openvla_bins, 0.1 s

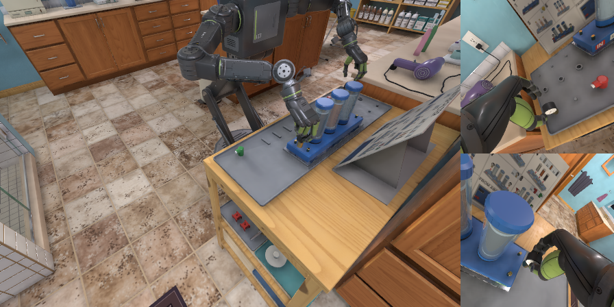R 248 -59 732, 6 73 68, 61 51 -60, 13, tips 15 30 124, 23 57 125, 6 57 125, -10 43 56, -22 41 51. L 605 -387 1076, 6 73 68, -61 -51 60, 41, tips 15 -19 124, 23 -74 126, 6 -75 126, -10 -40 66, -22 -39 60. Base. Camera 1379, -3 -71 -70

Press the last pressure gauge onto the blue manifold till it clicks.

134 128 128 127 129 124 0 128 128 128 128 128 128 128 128 128 128 128 128 128 128 128 128 134 132 128 128 128 80 128 128 128 128 128 128 128 128 128 128 128 128 128 128 128 128 128 128
